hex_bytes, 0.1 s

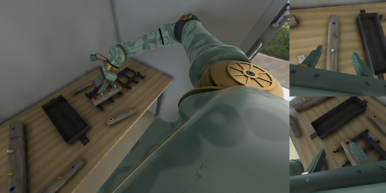R -243 409 387, -61 73 -30, -44 0 90, 66. L -606 420 83, -28 81 52, 88 0 48, 76. Base. Head -53 52. Camera 601, 0 79 62, 100 0 0

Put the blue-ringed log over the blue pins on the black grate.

8077ED7FE7EE8138116568177EC8338517E17984F2800800800800800
